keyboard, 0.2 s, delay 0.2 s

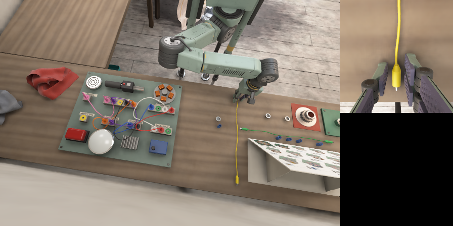R 378 754 368, 0 100 3, -99 0 15, 23. Base. Camera 772, 4 94 35, 100 -4 0

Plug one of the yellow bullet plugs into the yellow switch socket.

> x14
